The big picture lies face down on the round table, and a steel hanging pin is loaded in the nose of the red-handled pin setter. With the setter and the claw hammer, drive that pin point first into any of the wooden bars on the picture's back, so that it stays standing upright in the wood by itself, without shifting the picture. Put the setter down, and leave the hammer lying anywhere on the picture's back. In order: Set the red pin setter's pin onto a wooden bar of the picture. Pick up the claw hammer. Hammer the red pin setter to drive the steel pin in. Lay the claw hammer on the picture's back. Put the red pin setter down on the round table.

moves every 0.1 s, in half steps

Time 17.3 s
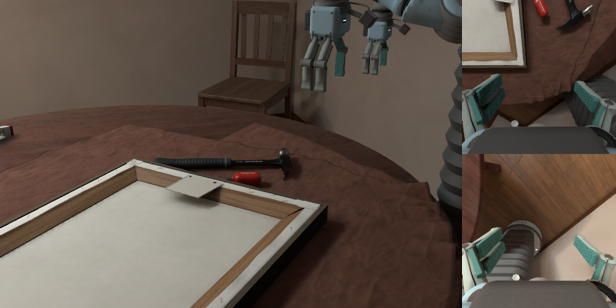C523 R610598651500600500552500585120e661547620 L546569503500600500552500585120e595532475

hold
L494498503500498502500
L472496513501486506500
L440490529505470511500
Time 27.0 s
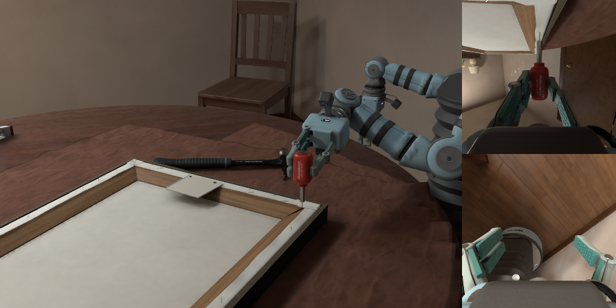C523 R610655652500600500552500585120e661603620 L533601475454521414588500453032e607607494

L502510498
L502504500498500500500
hold
hold
L500500500
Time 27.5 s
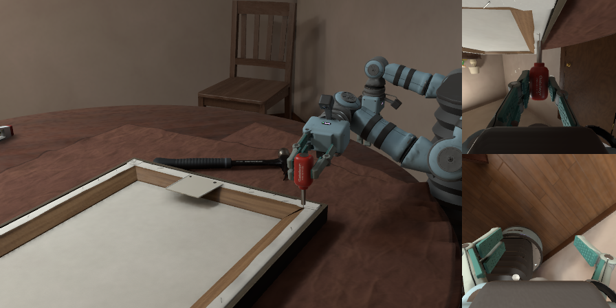C523 R610655651500600500552500585120e661603620 L533602475454521414588500453032e608607494

L500502500
L500506500502500502500
L500508498
L500510498502502502500
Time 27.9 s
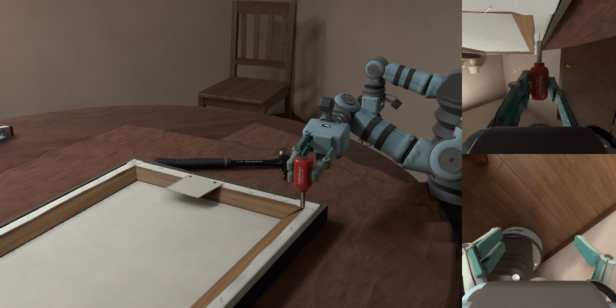C523 R610655651500600500552500585120e661603620 L533603475454521414588501453032e608608494

L502510500
L502510500500500502500
L500510500
L500510500
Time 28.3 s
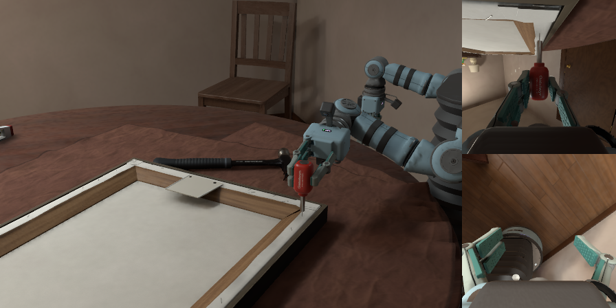C523 R610655652500600500552500585120e661603620 L533605475453520414588502453032e609608494

L500512500
L500516500
L498518500
L496522498
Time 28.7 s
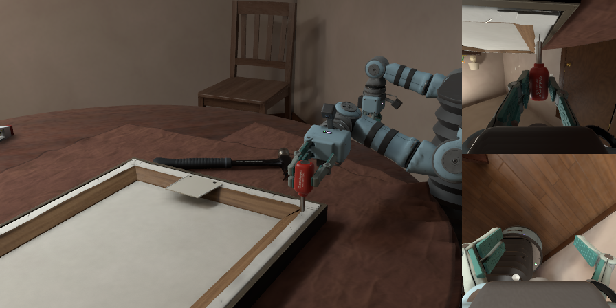C523 R611655652500600500552500585120e661603620 L533606475453518414588503453032e610609495

L496504498500500500500
L496504498502500498500
hold
L500504500502500498500
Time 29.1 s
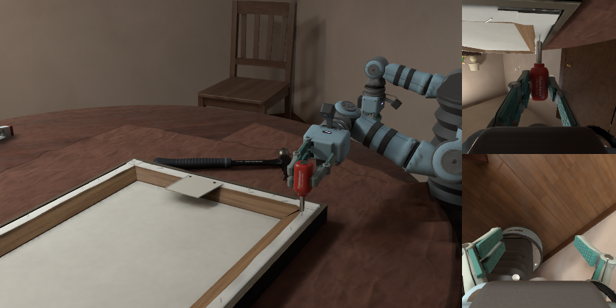C523 R610655652500600500552500585120e661603620 L533606475453518414588503453032e610608494

L500504500
hold
L498500500500500500500
hold
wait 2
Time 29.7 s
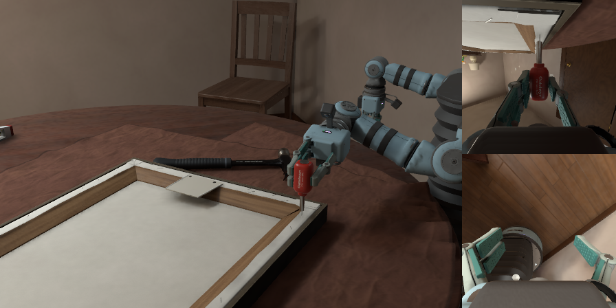C523 R610655652500600500552500585120e661603620 L533606475453518414588503453032e610609495

L500500500
hold
hold
hold
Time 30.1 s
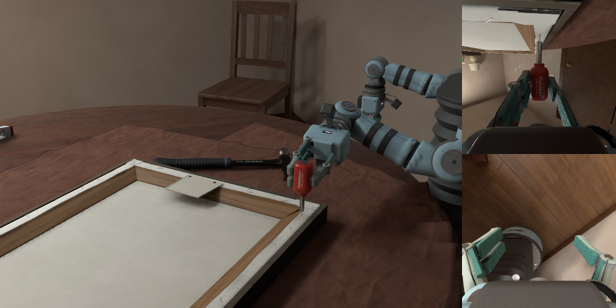C523 R610655651500600500552500585120e661603620 L533606475453518414588503453032e610609494

L500498500500500500527
hold
hold
L500500500
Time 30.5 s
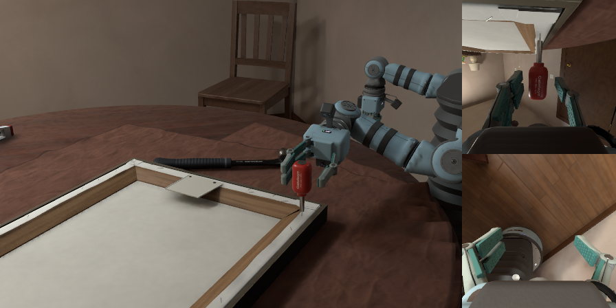C523 R610655652500600500552500585120e661603620 L533606475453518414588503453060e610608494

hold
L503500506
L510500515502500498500
L515498524504500497500
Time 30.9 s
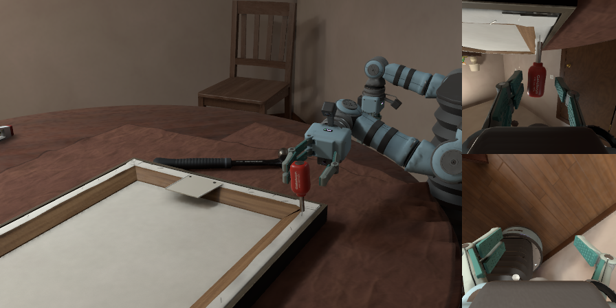C523 R610655651500600500552500585120e661603620 L534606477453520414588502453060e610609496

L518494533
L517490541504498502500
L512492546509496507500
L502500549517492510500
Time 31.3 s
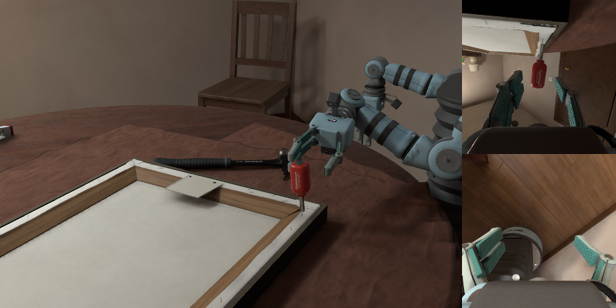C523 R610655652500600500552500585120e661603620 L537604486454523414589507454059e612611504

L488506545524488515500
L476512543532484520500
L468518542541480524500
L464520544545478526500
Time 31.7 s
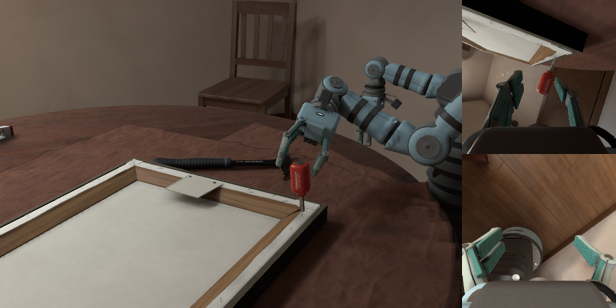C523 R610655651500600500552500585120e661603620 L531607496461539416591531472059e605606515

L464520546547476526500
L466520546547476526500
L468518548549474527500
L471516549549474525500
